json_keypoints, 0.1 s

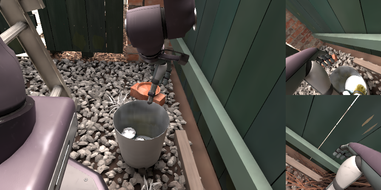R 456 -193 457, 0 0 -100, 100 0 0, 114, tips 15 -24 137, 21 109 141, 4 109 141, -13 110 136, -28 111 118. L 377 439 351, 0 0 -100, -47 -88 0, 100, tips 15 16 140, 21 -99 140, 4 -100 140, -12 -101 136, -28 -103 120. Camera 276 -50 698, 9 80 -60, 100 -6 8
{"right": {"points": [455.6, -192.6, 577.3, 388.5, -193.1, 457.3, 522.7, -193.0, 457.3], "thumb": [15.1, -24.4, 137.4], "index": [21.0, 109.2, 140.6], "middle": [3.9, 109.5, 140.5], "ring": [-12.5, 110.0, 135.9], "little": [-28.1, 111.1, 118.1]}, "left": {"points": [377.6, 438.6, 470.6, 348.9, 385.6, 350.8, 405.7, 491.4, 350.5], "thumb": [14.8, 15.6, 139.6], "index": [21.3, -99.3, 140.2], "middle": [4.0, -99.5, 140.3], "ring": [-12.2, -100.6, 135.8], "little": [-27.5, -102.6, 120.5]}}

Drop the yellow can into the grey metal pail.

{"done": true}
